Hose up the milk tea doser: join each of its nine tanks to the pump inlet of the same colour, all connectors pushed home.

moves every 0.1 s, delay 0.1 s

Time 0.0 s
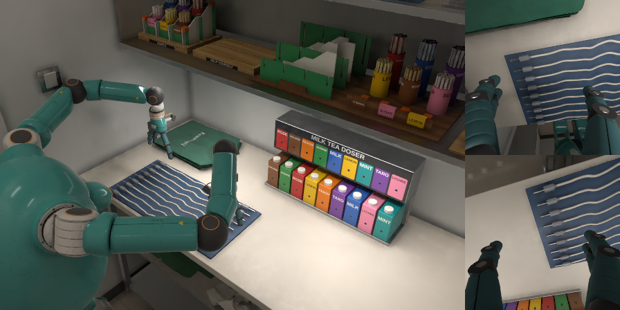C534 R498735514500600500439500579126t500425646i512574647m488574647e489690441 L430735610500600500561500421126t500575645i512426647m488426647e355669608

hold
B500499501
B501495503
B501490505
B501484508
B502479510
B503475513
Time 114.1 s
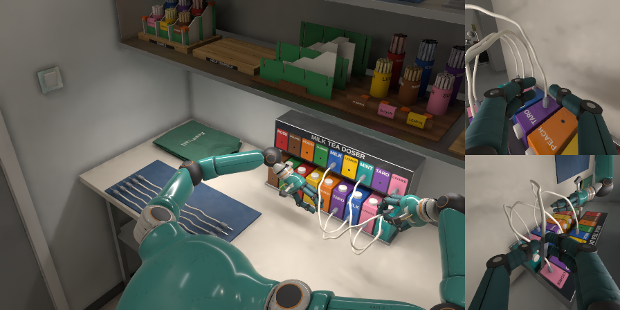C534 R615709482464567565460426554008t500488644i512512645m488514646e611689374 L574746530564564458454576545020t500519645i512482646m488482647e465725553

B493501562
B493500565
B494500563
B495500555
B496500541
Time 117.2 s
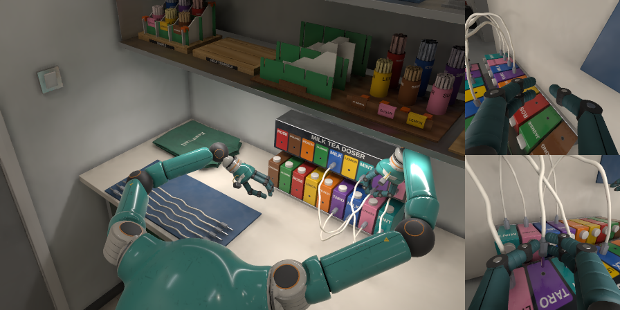C534 R619718518474593527426463556008t500488644i512512645m488514646e614686433 L535746549574564478443576530020t500519645i512482646m488482647e423725538

hold
R503499502t500522488i500483492m500480491
R505499505t500529482i500477488m500474487
R505499506500499501500
R504499506t500529482m500474487
R504499505500500500500
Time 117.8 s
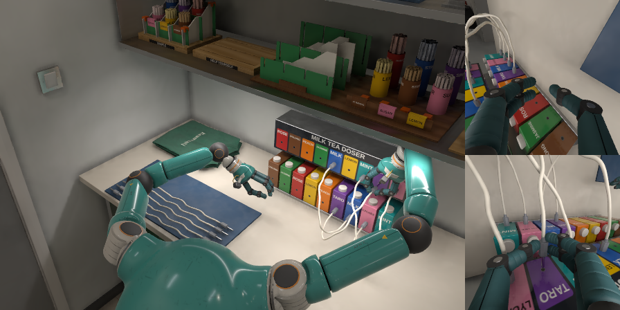C534 R621718520473592527425462555007t500489643i512512645m488514646e614686436 L535746549574564478443576530020t500519645i512482646m488482647e423725538

R504499504
R504500504
R503500503
hold
hold
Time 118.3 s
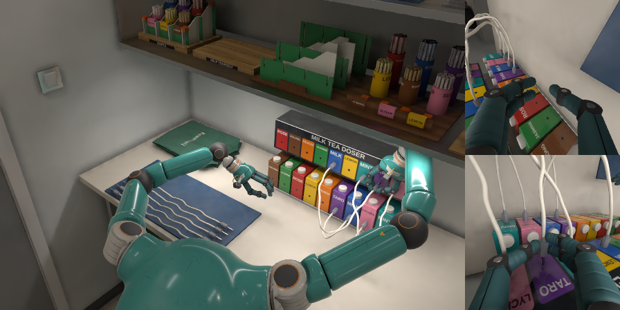C534 R623717522473593527425462555007t500489643i512512645m488514646e613686439 L535746549574564478443576530020t500519645i512482646m488482647e423725538

hold
R504500505t500533478i500473486m500470484
R509500510t500535474i500471483m500467482
R510501512t500536473i500470483m500466481
R511503512501501499500
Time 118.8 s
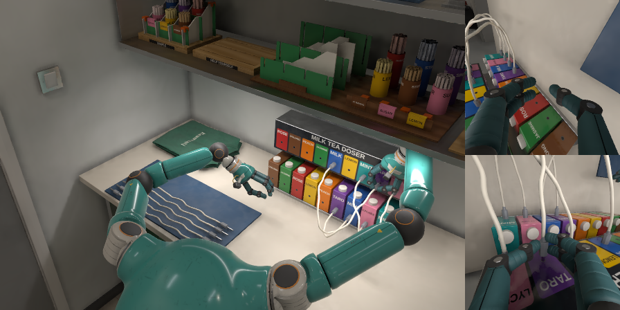C534 R625717524473593526425462555006t500489643i512511645m488514646e612686443 L535746549574564479443576530020t500519645i512482646m488482647e423725538

R512503513
R513502514
R509502510
R506502507
R502501504
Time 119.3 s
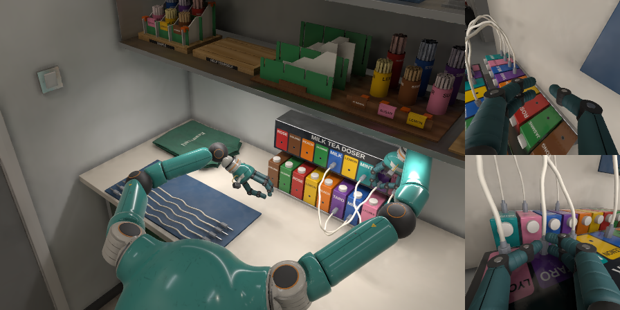C534 R627717527473593527425463555005t500491641i512512645m488514646e609687449 L535746549574564479443576530020t500519645i512482646m488482647e423725538

R498500500500500500500
R498500500
R498500500
hold
hold
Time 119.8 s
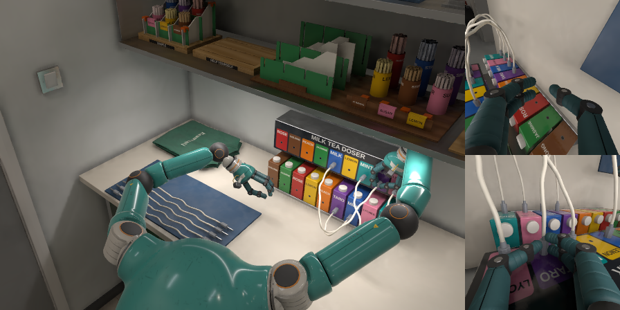C534 R627717527473593527425463555005t500491641i512512645m488514646e610686448 L535746549574564478443576530020t500519645i512482646m488482647e423725538

Rt500533476m500466480
R499500499t500525485i500477488m500474486
Rt500506498i500493497m500490496
Rt500492504i500505501m500502500
Rt500490504i500506501m500504500
R498501498t500489504i500507502 L499500500
R494499492t500493502i500504501 L493499503500498501500
R489496485501500501500t500498500i500501500 L486498506499496503500
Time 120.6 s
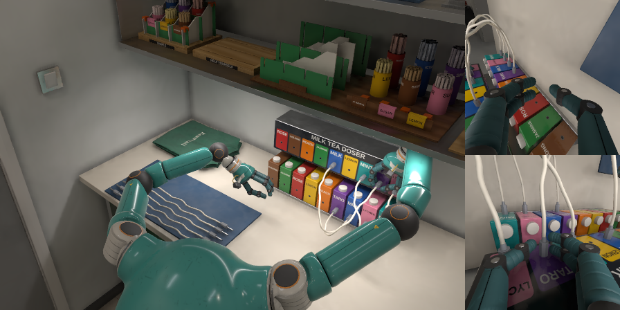C534 R627718526473593526425463555021t500481646i512518647m488518647e610686447 L535746549574564479442576529020t500519645i512482646m488482647e422725538

R485491480505500506500t500501499e510499466 L477497508498494505500
R484488479509500510500e510501462 L471497510498492506500
R485488481511500512500e509505463 L468497513498491507500
R484488483511501514500m500499500e507507464 L466497514498490507500
R476487482510503514500 L465496514498490507500
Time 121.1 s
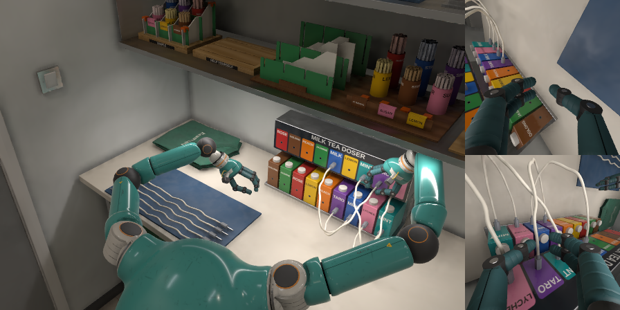C534 R618712516460583539432445549021t500481645i512518646m488518647e615687429 L520745555569571487431570518020t500519645i512482646m488482647e413721537

R465489481508506512500 L464497514498490508500
R456492482503509508500 L464496514498490508500
R451496484498511505500 L464496514498489507500
R448499487495513503500 L464496515497489507500e480486492
R448501489494513501500 L465497514497490508500e484486493
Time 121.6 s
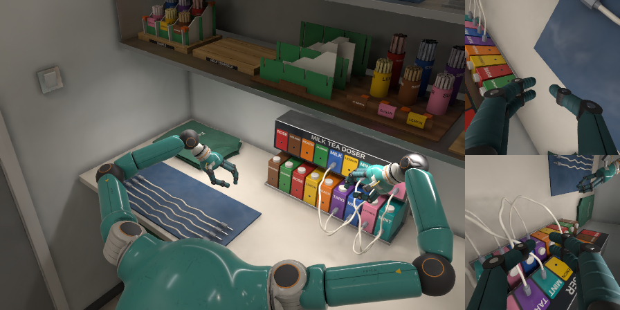C534 R596707507455573551451432554020t500481645i512518646m488518647e616690408 L500743563560580497420561500020t500519645i512482646m488482647e400714533

R448503492492514500500 L465496515498490508500e484487492
R449505496491515500500 L465497515498490508500
R450506500490515500500 L464496515498490508500
R453509503490516500500 L464497515498490508500
R456509506490516499500 L465496514498490507500
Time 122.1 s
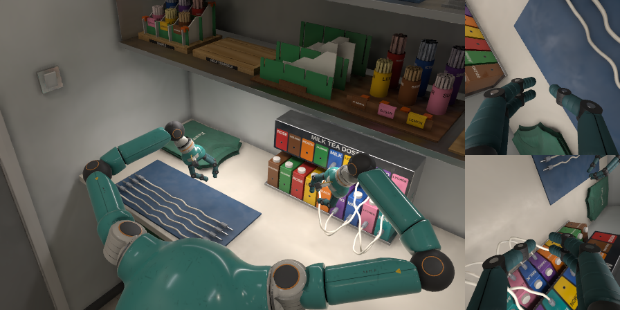C534 R568710504470582549468443576020t500481645i512518646m488518647e616688409 L480741572548588504414548482020t500519645i512482646m488482647e392707529

R458509508490515499500e493482545 L465497514498490507500
R459511510490516500500 L465497515498490508500
R460511511491516500500 L465497515497490508500e494492494
R461512513491516499500 L464496515498489507500e494491495
R462512514490516499500 L465496515498489507500e496492496
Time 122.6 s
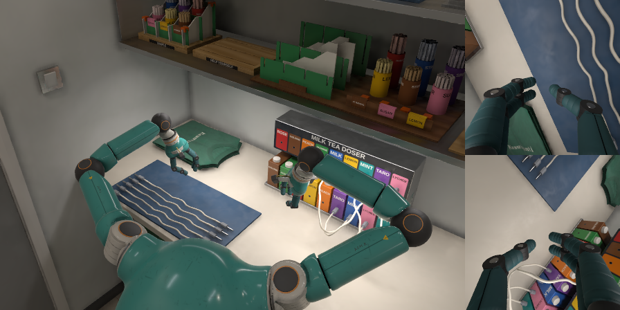C534 R548715508484590541489457590020t500481645i512518646m488518647e611679434 L462740579535593508413536465020t500519645i512482646m488482647e387704526

R463513515491516500500 L465498515498490508500
R464513516491516500500 L465497514498490508500
R465513516491516499500 L465496514498490508500
R465513516491515499500 L465497515498490507500
R465514517491516499500e459493537 L465497515498490507500
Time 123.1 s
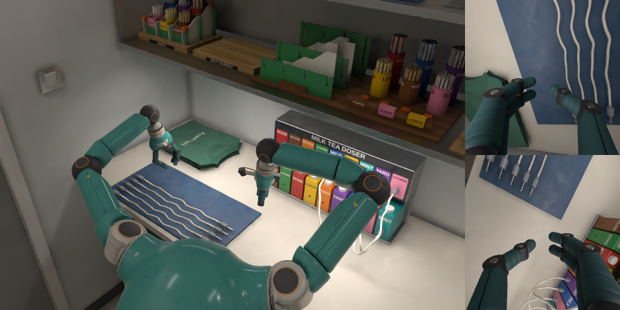C534 R528722516497596527517474595020t500481645i512518646m488518647e594671461 L442738587520598509418522447020t500519645i512482646m488482647e385701524

R465514517491516500500e458495533 L465497515498490508500
R465513516492515500500 L466498515498490508500
R466514517492515499500 L466500515498490508500
R466517517491516499500 L466505514498490508500
R466520516492515500500 L468511514498490507500
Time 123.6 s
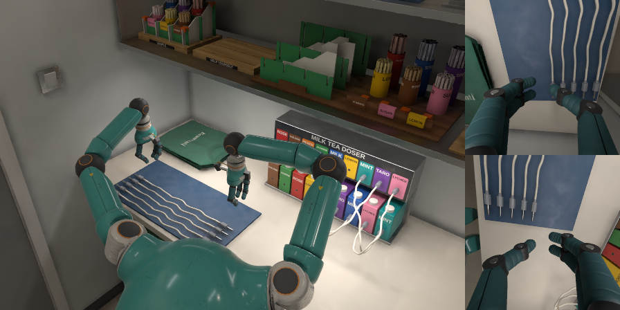C534 R507731525505600507548491588020t500481645i512518646m488518647e570670480 L420737596503600507429507430020t500519645i512482646m488482647e388699526

R471530514494513500500 L476521510499493505500
R478539511495510500500e472520518 L486529506500496503500
R488537506497506500500e485517512 L493529503500498502500e496507499
R496530502e497514507 L498523501
R500521500e501509504 L501515500
